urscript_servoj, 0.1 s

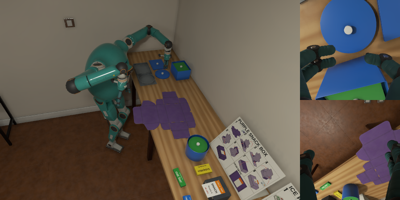R joints 107 108 -69 120 120 -105 -50, 300 -378 302, 0 0 -100, 0 100 0, 126, tips 0 -75 146, 12 74 147, -12 74 147. L joints 55 91 -45 114 94 -86 -40, 386 382 99, 1 0 -100, -20 98 0, 46, tips 0 32 129, 12 -31 131, -12 -31 130. Torso joints 480. Base. Camera 763 -1265 1241, -21 69 -69, 94 35 5
servoj([1.8674, 1.8908, -1.2053, 2.0878, 2.0920, -1.8319, -0.8782]) # right
rq_move(0) # right
set_thumb([0.000, -0.075, 0.146]) # right
set_index([0.012, 0.074, 0.147]) # right
set_middle([-0.012, 0.074, 0.147]) # right
servoj([0.9534, 1.5834, -0.7806, 1.9968, 1.6375, -1.5033, -0.6946]) # left
rq_move(162) # left
set_thumb([0.000, 0.032, 0.129]) # left
set_index([0.012, -0.031, 0.131]) # left
set_middle([-0.012, -0.031, 0.130]) # left
set_torso([0.480])
set_base([0.000, 0.000, 0.0000])

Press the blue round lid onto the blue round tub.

servoj([0.8945, 1.6202, -0.7839, 2.0952, 1.6198, -1.4437, -0.7147]) # left
rq_move(163) # left
set_index([0.012, -0.032, 0.131]) # left
set_base([0.000, 0.000, 0.0001])
